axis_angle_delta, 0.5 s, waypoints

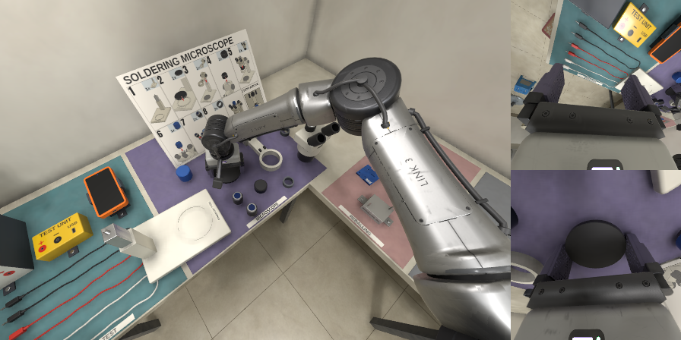R 575 -85 19, 1 0 -100, 28 96 0, 88. L 460 459 254, 0 0 -100, 56 -83 0, 94. Base. Camera 222 -28 576, 48 -22 -85, -42 -91 0

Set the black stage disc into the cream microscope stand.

right position: -3.6 4.1 4.9; rotation: -0.11 0.00 -0.99 1.6; gripper: 7.8
left position: 0.0 0.0 0.0; rotation: -0.70 0.36 -0.61 0.2
base: 0.0 0.0 0.0
